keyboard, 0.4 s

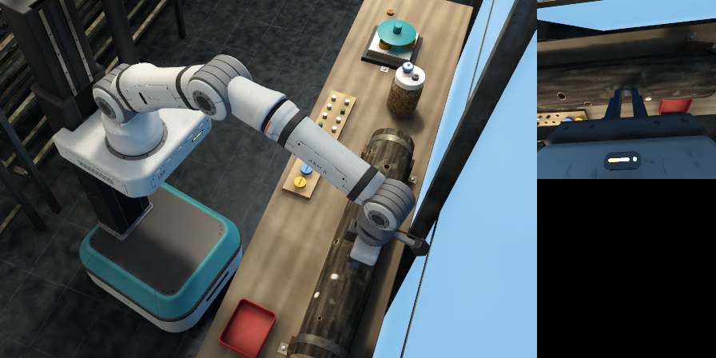R 187 1002 484, -10 99 4, -38 0 -93, 18. Base. Camera 1161, 0 83 56, 100 0 0

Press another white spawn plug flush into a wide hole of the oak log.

> x18
